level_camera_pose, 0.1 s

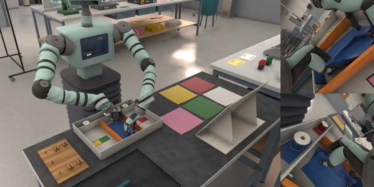R -141 824 1123, 1 100 1, 76 -2 64, 23, tips 13 22 104, 18 57 105, 3 58 106. L -56 825 1022, -1 100 -2, 76 2 64, 24, tips 13 -21 105, 18 -57 106, 3 -57 105. Base. Camera 856, 0 50 87, 100 0 0
R465706531501600501576498564023t500500500i500500500m500500500 L486706505499600498576502564024t500500500i500500500m500500500 B500500500

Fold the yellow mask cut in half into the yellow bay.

R465704531501600501576498564023i500501500m500501500 L486704506498600499576503564024t500500499
